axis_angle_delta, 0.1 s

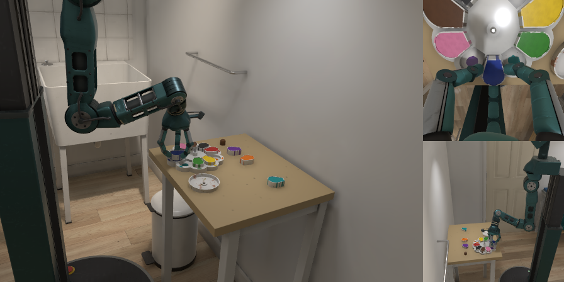R 329 45 842, 2 -1 -100, -30 -96 0, 37, tips 0 -27 153, 24 14 153, -22 13 152. Base. Camera 127 -958 1344, 28 87 -41, 96 -28 7

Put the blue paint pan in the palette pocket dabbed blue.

position: 0.0 0.0 -0.3; rotation: -0.21 -0.94 0.28 0.1; gripper: 2.2; thumb: 0.0 0.4 -0.1; index: -0.5 -0.3 -0.2; middle: 0.6 -0.3 -0.2
